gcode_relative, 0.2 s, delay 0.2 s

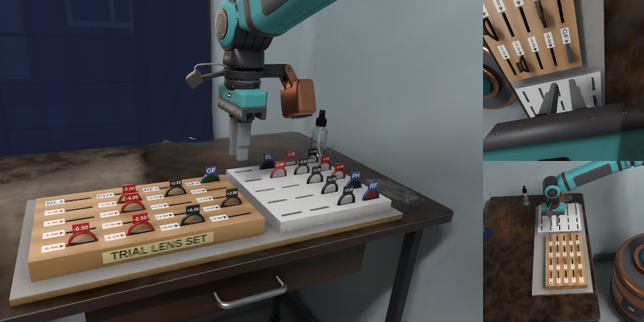R 676 47 107, 0 1 -100, 100 1 0, 22. Camera 68 317 338, 85 -39 -35, -40 -92 4

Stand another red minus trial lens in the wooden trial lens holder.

G91 G1 X6.6 Y-28.1 Z-5.0
